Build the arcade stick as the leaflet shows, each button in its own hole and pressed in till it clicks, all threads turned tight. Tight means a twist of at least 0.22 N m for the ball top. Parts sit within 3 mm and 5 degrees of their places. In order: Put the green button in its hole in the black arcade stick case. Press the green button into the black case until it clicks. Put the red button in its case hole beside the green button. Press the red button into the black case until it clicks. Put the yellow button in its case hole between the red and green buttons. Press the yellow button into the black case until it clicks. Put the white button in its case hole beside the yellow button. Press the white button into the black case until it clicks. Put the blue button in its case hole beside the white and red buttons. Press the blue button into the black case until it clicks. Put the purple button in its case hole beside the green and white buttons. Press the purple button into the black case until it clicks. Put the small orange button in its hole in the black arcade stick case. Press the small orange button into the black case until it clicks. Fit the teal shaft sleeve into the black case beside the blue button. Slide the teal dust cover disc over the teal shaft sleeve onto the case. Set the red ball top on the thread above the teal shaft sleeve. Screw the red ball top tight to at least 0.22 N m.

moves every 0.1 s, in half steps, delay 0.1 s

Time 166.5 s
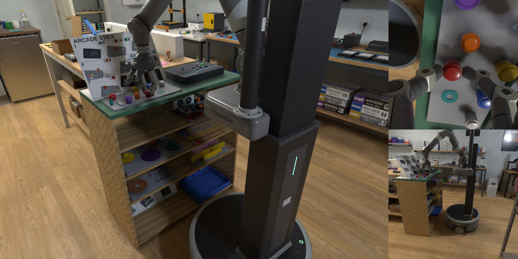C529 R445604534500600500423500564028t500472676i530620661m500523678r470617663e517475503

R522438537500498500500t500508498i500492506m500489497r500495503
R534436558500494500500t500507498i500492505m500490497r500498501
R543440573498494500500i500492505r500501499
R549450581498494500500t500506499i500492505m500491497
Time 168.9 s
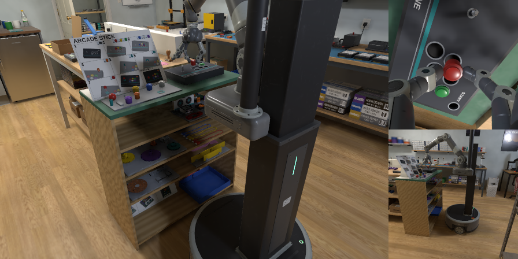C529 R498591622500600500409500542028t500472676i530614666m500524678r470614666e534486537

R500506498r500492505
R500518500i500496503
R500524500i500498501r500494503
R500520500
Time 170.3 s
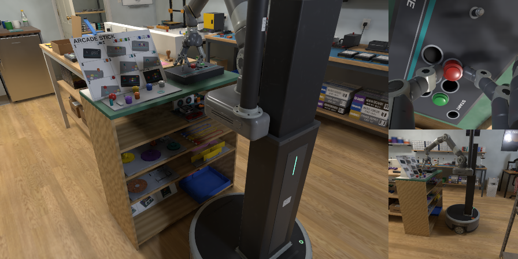C529 R498597622500600500409500541029t500472676i530604673m500524678r470596675e533488539

Rt500497500m500503500
Rt500496500i500499501m500504500
Rt500495500i500506497m500506500r500508496
Rt500497500i500513491r500518490
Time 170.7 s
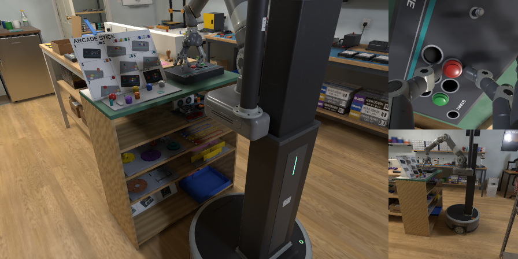C529 R498597622500600500409500541034t500469676i530604673m500527678r470596675e533488539

Rt500498500i500510493r500520488
Ri500513490r500518488
Ri500510492r500512491
R506494496i500506495r500508494
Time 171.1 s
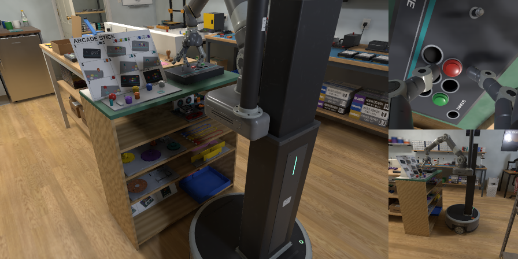C529 R498597622500600500409500541042t500466676i530617663m500532678r470619662e533488539

R514482493i500505495
R525478490r500502498
R537486484i500504496r500502498
R533500486i500503497
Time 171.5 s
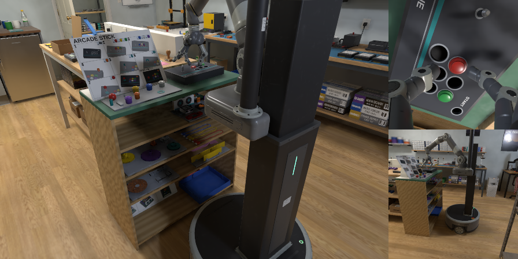C529 R501594620500600500409500541042t500466676i530620661m500532678r470623659e535485536

R516510493i500503497r500503497
R504520498
R500524500i500503497
R502524500i500506494
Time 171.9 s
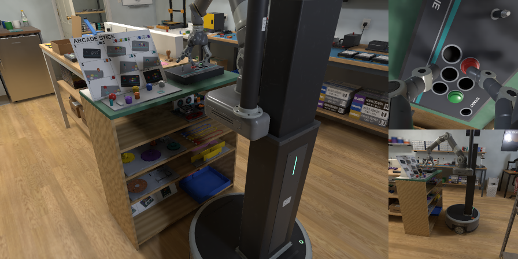C529 R505595618500600501409499541041t500466676i530618662m500531678r470622659e537484535

R502522498
Ri500507494m500503502
Rm500503503
Ri500503497m500504503
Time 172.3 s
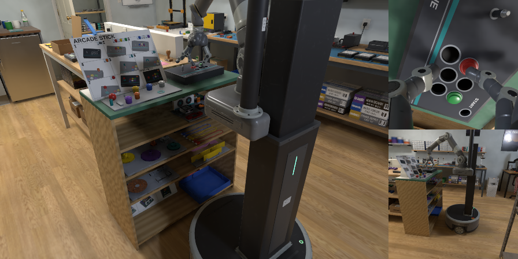C529 R505596618498600501409498541041t500466676i530619662m500530676r470622659e538484535

R503506490i500503497
R500482474m500504504
R483466447496492496500i500505496
R463462421500480498500m500500501
